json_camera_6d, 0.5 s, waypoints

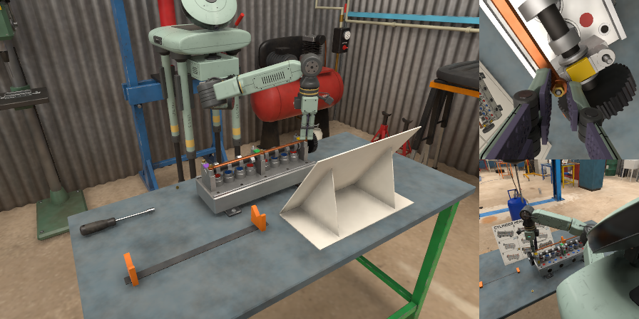R 242 -94 1166, 3 89 46, 3 -47 88, 15. Base. Camera 652, -3 -88 -47
{"arm": {"position": [0.242, -0.094, 1.166], "rotation": [-0.999, 0.013, 0.039, 0.028, -0.465, 0.885], "gripper": 0.015}, "base": [0.000, 0.000, 0.000]}

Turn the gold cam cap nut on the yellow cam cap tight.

{"arm": {"position": [0.241, -0.093, 1.167], "rotation": [-0.863, 0.258, -0.433, -0.504, -0.388, 0.772], "gripper": 0.015}, "base": [0.000, 0.000, 0.000]}
